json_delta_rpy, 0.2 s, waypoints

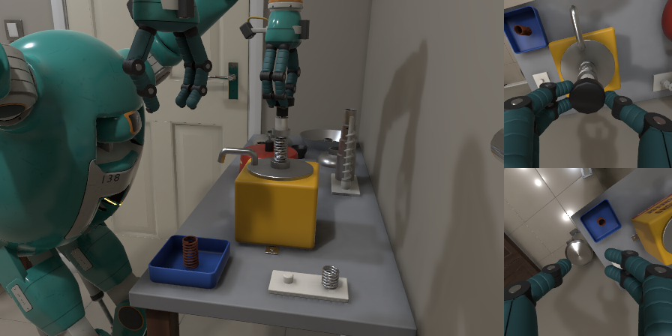R 417 -251 291, 0 -1 -100, 38 92 -1, 40, tips 0 -29 145, 12 28 147, -12 28 146. L 518 -20 268, 1 0 -100, 13 99 0, 34, tips 0 26 145, 12 -25 146, -12 -24 146. Camera 690 -731 368, -29 91 -31, 95 31 1

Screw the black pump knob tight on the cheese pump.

{"right": {"position": {"x": 0.0, "y": -0.4, "z": -0.2}, "grip": 0.32, "thumb": {"thumb_x": 0.0, "thumb_y": -0.9, "thumb_z": 0.4}, "index": {"index_x": 0.0, "index_y": 0.4, "index_z": 0.1}, "middle": {"middle_x": 0.0, "middle_y": 0.4, "middle_z": 0.1}}, "left": {"position": {"x": 0.0, "y": -1.0, "z": 0.1}, "rotation": {"roll": 0.5, "pitch": 0.2, "yaw": -27.4}, "grip": 0.15, "thumb": {"thumb_x": 0.0, "thumb_y": -24.6, "thumb_z": -8.9}, "index": {"index_x": 0.0, "index_y": 17.5, "index_z": -4.9}, "middle": {"middle_x": 0.0, "middle_y": 17.7, "middle_z": -5.0}}}
